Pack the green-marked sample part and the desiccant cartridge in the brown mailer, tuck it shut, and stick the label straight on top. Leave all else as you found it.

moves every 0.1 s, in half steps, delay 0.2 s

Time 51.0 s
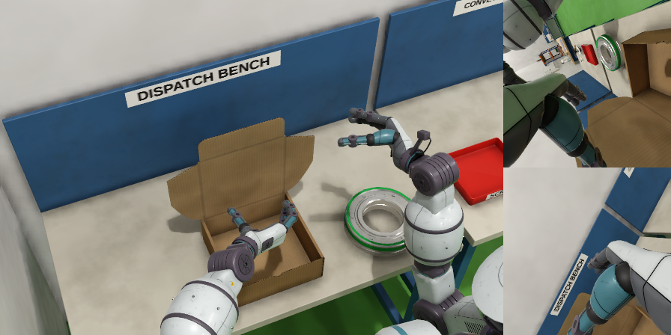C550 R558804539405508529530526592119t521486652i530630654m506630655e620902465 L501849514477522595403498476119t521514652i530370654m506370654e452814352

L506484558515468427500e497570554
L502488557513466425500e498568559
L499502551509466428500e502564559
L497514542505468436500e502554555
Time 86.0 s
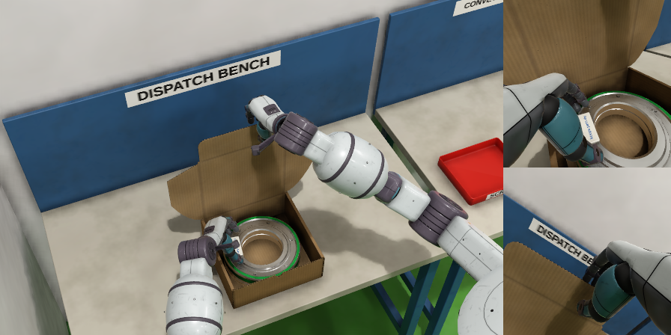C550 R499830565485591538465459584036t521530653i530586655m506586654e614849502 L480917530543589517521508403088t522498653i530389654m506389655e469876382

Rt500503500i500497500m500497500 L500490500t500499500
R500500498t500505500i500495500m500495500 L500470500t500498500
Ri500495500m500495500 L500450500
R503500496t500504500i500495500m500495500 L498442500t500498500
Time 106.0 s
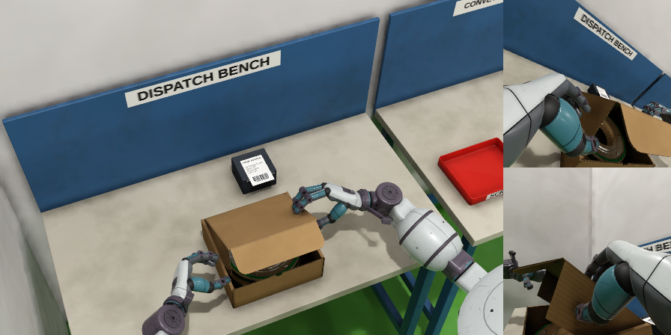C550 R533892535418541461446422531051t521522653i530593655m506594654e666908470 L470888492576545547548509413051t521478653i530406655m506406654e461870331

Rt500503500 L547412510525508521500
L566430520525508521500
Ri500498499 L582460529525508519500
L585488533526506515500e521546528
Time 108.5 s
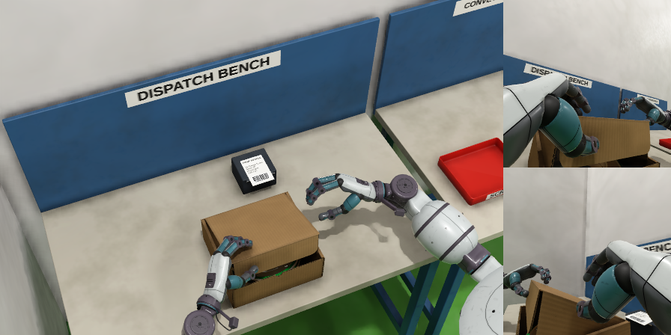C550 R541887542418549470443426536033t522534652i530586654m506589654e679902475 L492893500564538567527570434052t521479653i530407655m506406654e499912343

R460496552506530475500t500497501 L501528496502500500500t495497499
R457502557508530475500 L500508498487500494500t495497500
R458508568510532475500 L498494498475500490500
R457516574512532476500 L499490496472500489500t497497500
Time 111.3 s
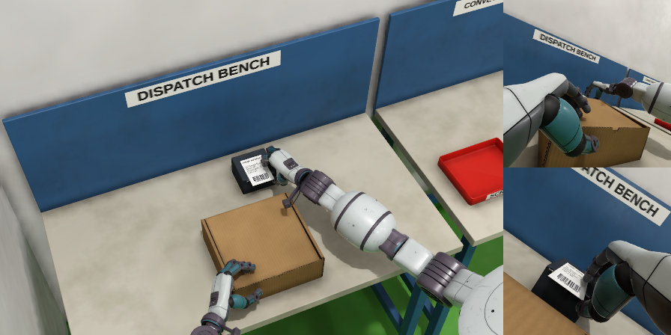C550 R507918600471584546454446571040t522528653i530588655m506589654e620889481 L494910494569547556534547419050t521477653i530407655m506407655e487902333

R462502487
R475500492
Lm499502499
hold
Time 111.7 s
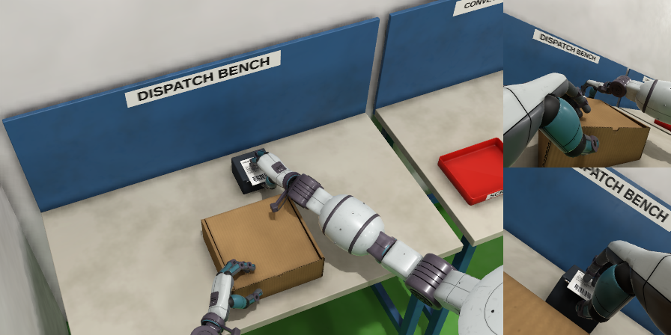C550 R498918597471584546454446571040t522528653i530588655m506589654e613887479 L494910494569547556534547419050t521477653i530407655m506407655e487902333

hold
R500500500t500503500i500498500m500499500
R500500498t500506500i500494500m500496500 Lm500502500
R503498496m500496500
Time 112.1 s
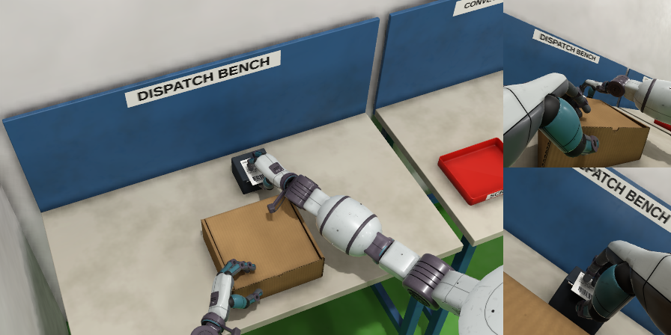C550 R498918597471584546455446571039t522528653i530588655m506588654e613887479 L494910494569547556534547419050t521477653i530407655m505407654e487902333

Rt500505500i500494500m500496500
R502498498t500505500i500494500m500496500
R502500498i500494500m500496500
R503500496t500505500i500494500m500496501
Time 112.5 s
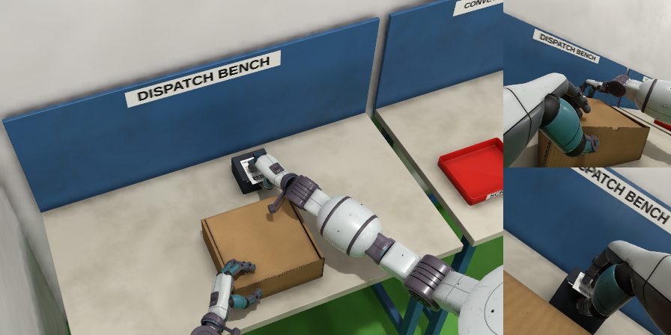C550 R498917596471584546454446570028t522534653i530581655m506584654e614888478 L494910494569547556534547419050t521477653i530407655m506407654e487902333

R503500496t500505500i500494500m500496501
R503500496t499505500i500494500m500495500
Rt499505500i500499500m500494500
R502500498t500505500m500494500
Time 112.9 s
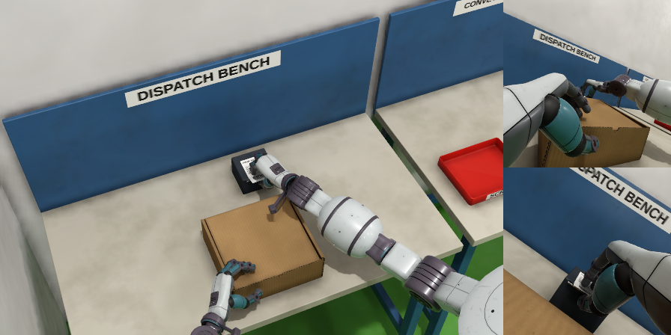C550 R499917595471584546455446570015t522541654i530574655m506578655e615889478 L494910494569547556534547419050t521477653i530407655m506407654e487902333

R503500496t500503500m500498500
Rt501506498i500493498m500498498
R502502498
R502500498t500505498i500492498m500497498 Lm500502501
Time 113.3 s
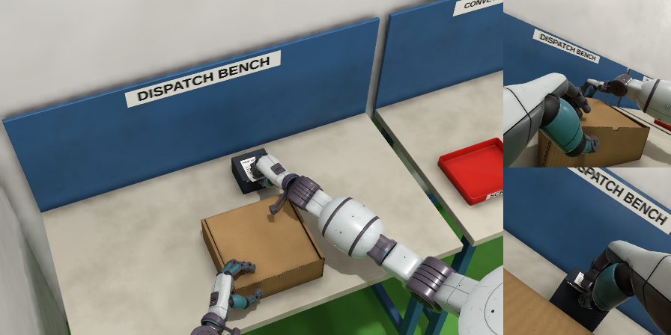C550 R500917594471584546454446570009t522545653i530573655m506575655e615889478 L494910494569547556534547419050t521477653i530407655m506407654e487902333

Rm500498500
hold
Rt500502499 Lm499501500
R500500498i500492498
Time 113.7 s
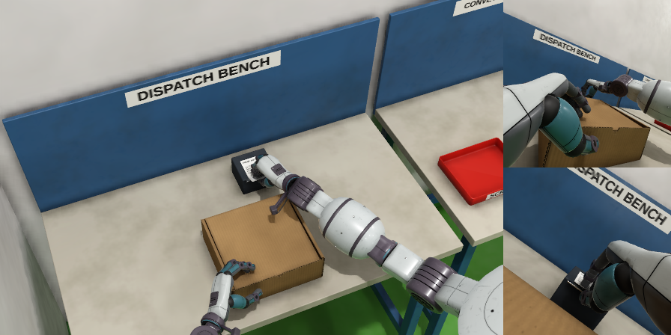C550 R500916594471584546455445570004t522548652i530572655m506573654e616890477 L493910494569547556534547419050t521477653i530407655m506407655e487902333

Rt500501500
R500500500500500500500t500502500
R500502500t500503499i500491497
Rt500505499m500499500
R500500498i499490497 L502498502m499501499
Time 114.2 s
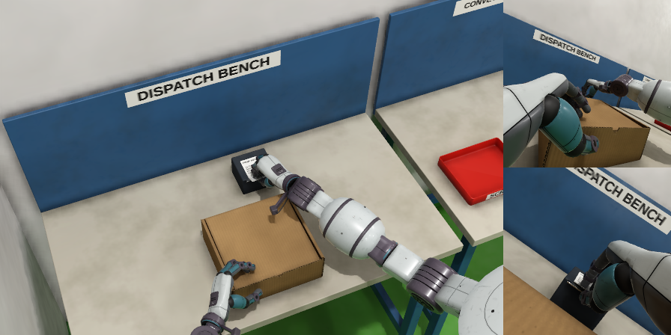C550 R500916594471584546455445570004t522548652i530572655m506572654e616890477 L494910494569547556534547419050t521477653i530407655m506407655e487902333

R503484494t500506498m500498499 L502474502
R504462491i499489496 L500446502498502502500
R506438487t501507498i500488496m500498499 L497430506500506510500m500499500
R507428485t501507498m500497499e516494513 L498438510501510518500
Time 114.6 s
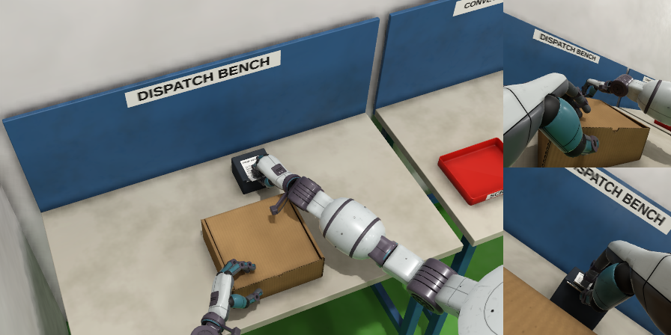C550 R500915594471584546455446571000t522550652i530568655m506571653e617891477 L494907495569547555534547418049t521477653i530407655m505408654e484899332

R505424485t501508498e515492517 L498452520501512527500m501499501
R505420483t501509497i499493497 L494458532502514533500
R506426465500502500500t501510497i499492497m500497499e517504505 L489462541502516535500e460462556
R506442440504506503500t501511496i499491496m500496498e532512504 L486466546502516533500
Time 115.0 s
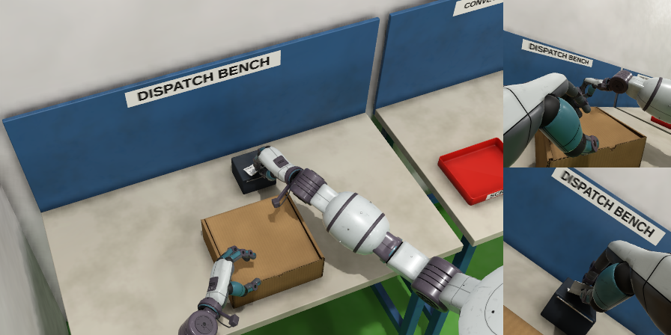C550 R502897590471584546455445570000t522551652i530566654m506570653e620890480 L493895498563558551518553417050t521477653i530407655m506407655e475892338

R505464412508508503500t502512496i500490496e545522498 L482468554502516533500
R506480395511510506500t502513495i500489496m501495498e550530493 L481472560502516535500
R506492385513510508500t502514495e545540477 L476476569502516535500
R504496383516510511500i499488496e530554455 L475482573502516535500
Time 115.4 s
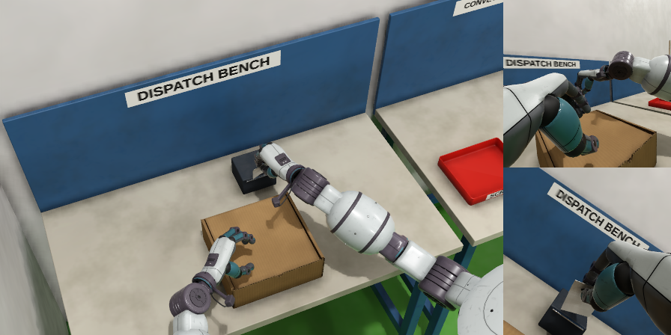C550 R503887574471580552460440570000t522551652i530566654m506570653e628894479 L489888509553572545495556417050t521477653i530407655m506407655e470885354

R502496383522508512500t502516494i499488495m500495498e523560439 L474482579502516533500
R502498383526506515500e531550451 L474486579502516535500
R502500383529504517500t502518493i500486494m500494497e535546453 L476490577502516535500
R500504386529502519500e528548444 L479490575502516535500
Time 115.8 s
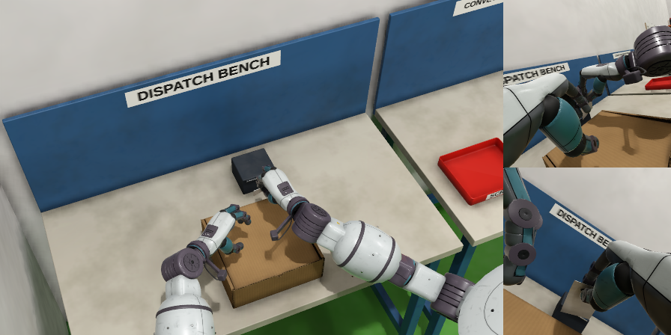C550 R503885550468569565470428562000t522551652i530565654m506569653e635905469 L484886524540582541472554420050t521477653i530407655m506407655e469879375

R495514400525498519500t503519492i499485494m500493497e521548439 L483492564501512529500
R492522419520496516500t503520492i498485493e519538449 L489496551502508523500
R497538451513496508500e517526462 L512508537502502513500
R498554477506498503500e515518474 L537520531501496506500
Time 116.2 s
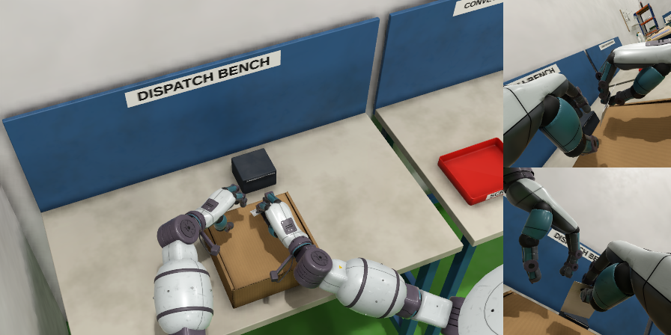C550 R503886532461554575479416549000t522551652i530565654m506569653e640914458 L480884537528588539455548424050t521477653i530407655m506407655e470873391

R503560492e513512482 L557530532500490502500
R506556491e513512482 L567536536500488500500
R507548485e513510482 L561536533502490500500
R507542481e513510484 L551538523502494500500
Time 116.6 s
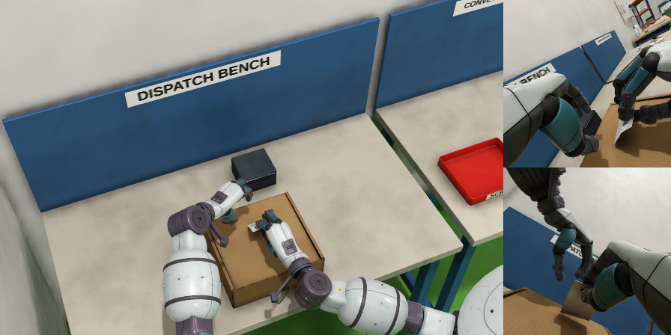C550 R503897527459550576481413546000t521551652i529565654m506568653e643917454 L490890545523589540457546423050t521477653i530407655m506407655e474875395

R507532481 L538536515
R505528483 L528534511500498500500
R504518491 L515522507
hold
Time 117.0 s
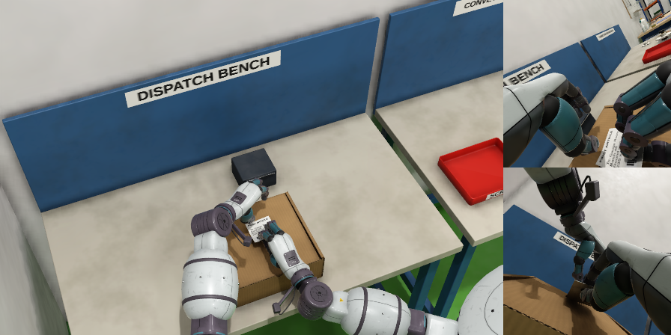C550 R504903523459550576481413546000t521551652i529565654m506568653e645919451 L498896548522589541459547422050t521477653i530407655m506407655e478879397

L500500500
hold
hold
hold
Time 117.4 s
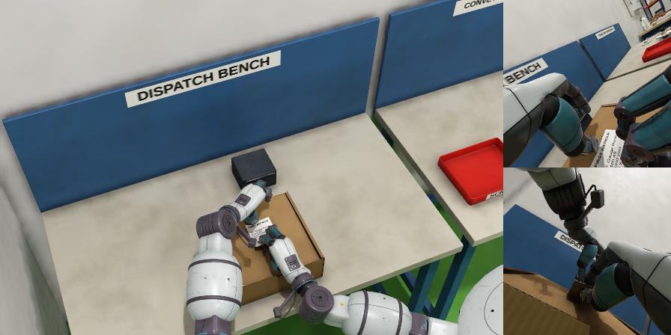C550 R504905523459550576481413546000t521551652i529565654m506568653e645919450 L499898549521589541459547421050t521477653i530407655m506407655e478880397

L506508501
L514522500
L516530499
L510526500
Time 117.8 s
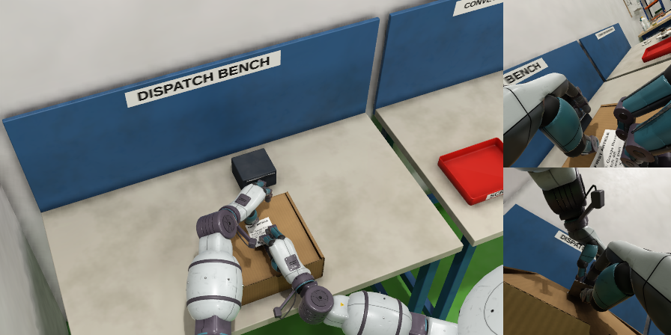C550 R504905523459550576481413546000t521551652i529565654m506568653e645919450 L500899549521589541459547421050t521477653i530407655m506407655e479881397

L502518500
L500518502
R498502498 L500518502
Ri500483493 L502518502t499504501
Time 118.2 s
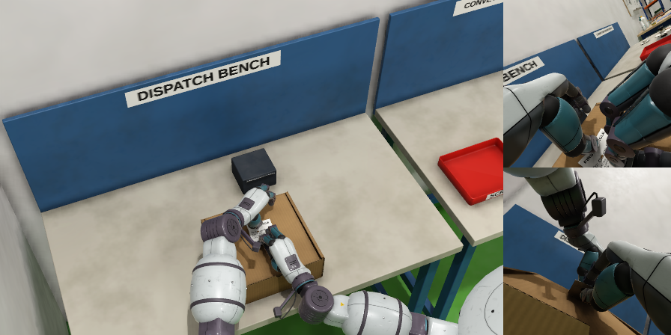C550 R504905523459550576481413546000t521551652i529566654m506566652e645919450 L501903549521589541459546421047t522475653i530407655m506407655e480882396

L502518502
L501520504t499506501
hold
L501520504t499508501
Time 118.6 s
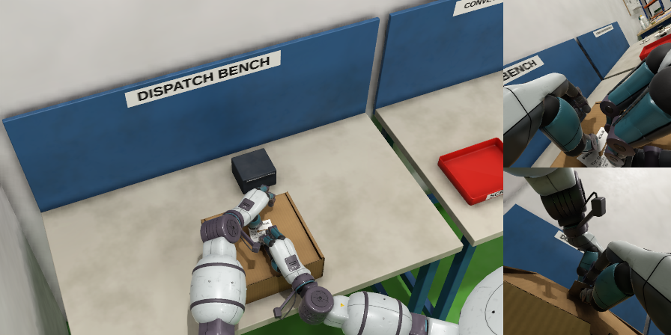C550 R505905522459550576481413546000t522551652i530566654m506566652e645919450 L501903548521589541459546421046t522473653i530407655m506407655e480882397

Lt499509501
Lt499510501
Rt502521492i499482492 Lt499511501
Lt499512501
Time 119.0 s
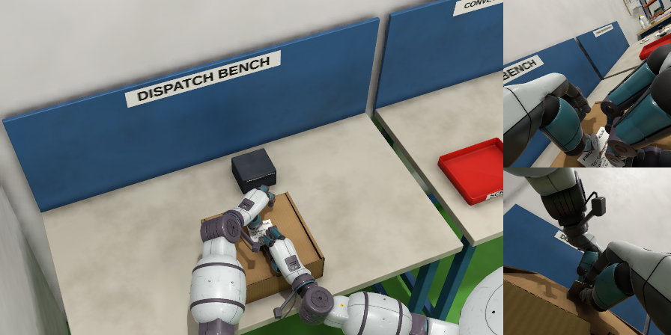C550 R505905522459550576481413546000t522551652i530566654m506566652e645919450 L501903548521589540459545421046t522473653i530407655m506407655e480882397

hold
L501522504t499513502
R502498502500498500500 Lt499514502
R504498503500496500500
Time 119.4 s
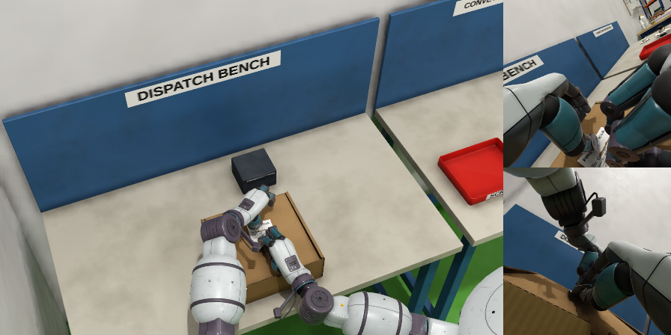C550 R504905522458550576481413546000t521552652i533565654m506567652e645919450 L501903549521589540459546421046t522474653i530407655m506407655e480882397

R506498503500496500500 Lt499515501
R503500505500496500500t506520492m501492497 Lt498516501
R503500505500494500500 Lt498517501
R503500505t508519493m501491496 L499522504
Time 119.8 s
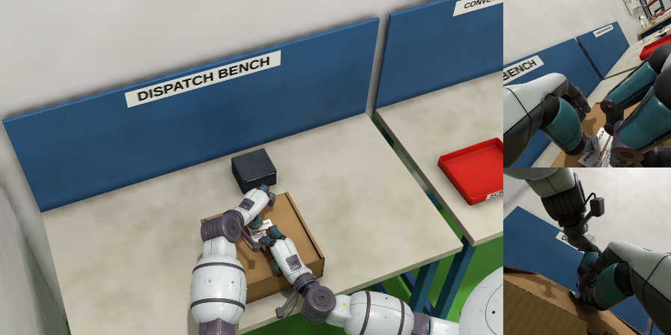C550 R505905522456550575479413545000t519553651i533562653m506568653e647919451 L502903549521589540459546421047t522474653i530407655m506407655e480882397

R503500505500496500500 Lt498517501
R503500505500496500500 Lt498518501
R503500505500496500500t509520492i496485493
R503500505500496500500 Lt497519500
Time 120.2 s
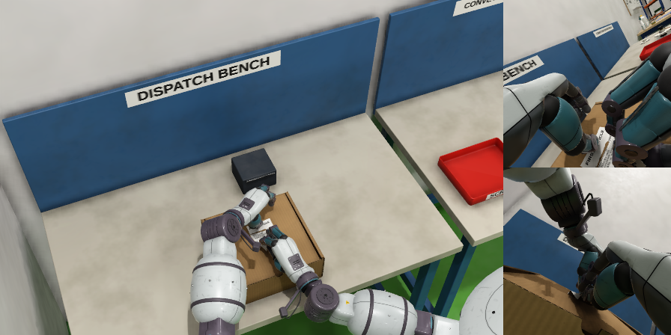C550 R506905522454550574478413545000t519553652i533562653m506568653e650918452 L502903549521589541459546421048t522475653i530407655m506407655e480882397

R503500505500496500500
R503502507500496500500t513521492i500485494m500490495
Lt496519500
hold
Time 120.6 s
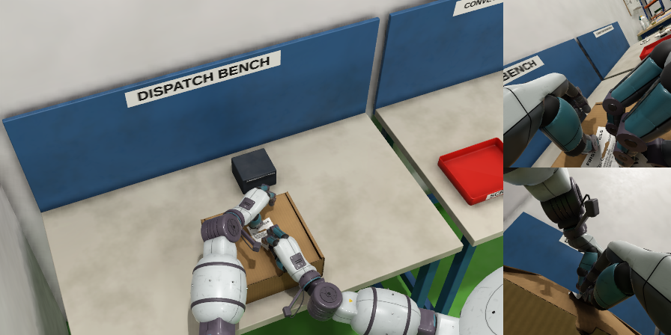C550 R506905522451549572476413544000t517553652i530561653m506568653e652918453 L502903549521589541459546421049t522476653i530407655m506407655e480882397

hold
Rt512522491i497486493 Lt497519500
R497500506t506511497i498493497m501495498
R496500509t499500500i500501500m500499500
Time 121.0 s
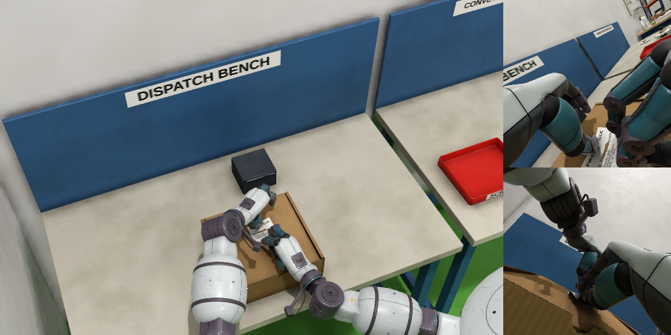C550 R507905522451549572476413544000t518553652i532560653m505568653e652918454 L502903549521589541459546421049t522476653i530407655m506407655e480882397

R494500511t500499500m500501500
R496502509 Lt496520501
Rt501499500i500501500m500501500
Rt501498500m500501500
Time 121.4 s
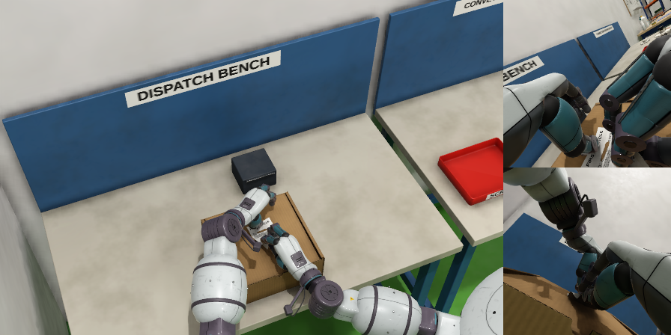C550 R506904523451549572476413543000t517552652i532562654m505569654e652918454 L502903549521589541459546421049t522476653i530407655m506407655e480882397

Rt501494500i501506500m500505500 Lt496520500
R500504502t503487501i500511499m500510500
R500502498t503482501i499519500m500512500
R501500494t503483501i498514501m500508501
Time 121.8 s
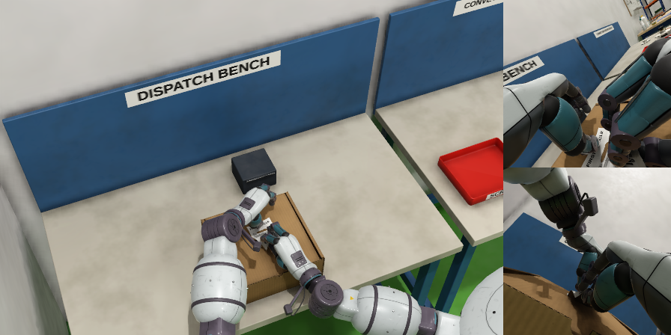C550 R506904523452549572477413544004t519546652i533567653m505574654e652918454 L502902549521589541459546421050t522477654i530407655m506407655e480882397

R499500492t503487500i498507501m501502500
R500500490t503493500m501499501
R500502486 Lt495519499
R502502486t502496501
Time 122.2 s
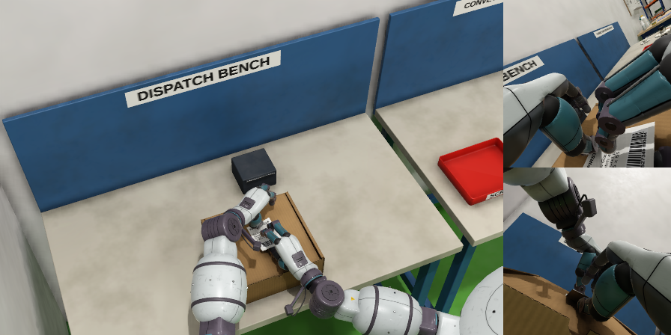C550 R507904522451549572477413544028t522532652i530581654m506581654e652918453 L502902549521589541460546421051t522478654i530407655m506407655e480882397

R501504492t500498501e506500501 Lt495519499
R501506496t500499501
R501504496t499500501
R501504492t499501501 Lt496518500
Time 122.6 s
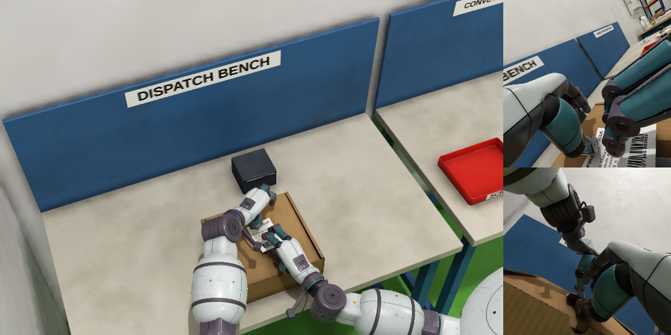C550 R508903520451549572477413544029t523531653i530581654m506581655e654918453 L502903549521589541459546421050t521478652i530407655m506407655e480882397

R502504490t498501501
R501504492t498502501 Lt496517501
R506500487t499502500
R512496478t500503500 Lt496516501
